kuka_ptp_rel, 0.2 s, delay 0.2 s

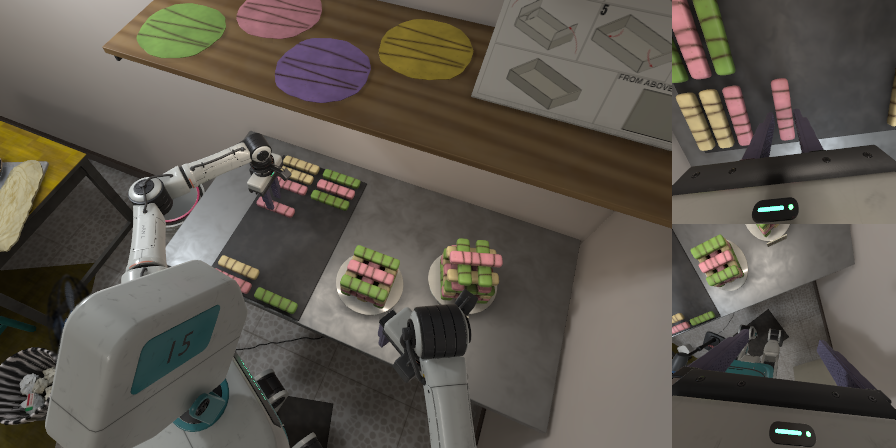R joints 140 36 -100 90 -49 109 -122, 383 -180 412, 0 0 -100, 0 -100 0, 128. L joints 72 70 -74 78 85 -88 -54, 469 510 60, 1 0 -100, -88 -48 0, 36. Torso joints 339. Base. Camera 212 -228 1175, 28 42 -86, 80 -60 -3

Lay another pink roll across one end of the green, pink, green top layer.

R: PTP_REL {A1 -0.01, A2 -0.05, A3 0.00, A4 -0.03, A5 0.00, A6 0.00, A7 0.01}
L: PTP_REL {A1 -1.23, A2 -0.49, A3 -0.27, A4 -0.77, A5 -0.13, A6 1.46, A7 -0.26}
L: GRIP(31.4)
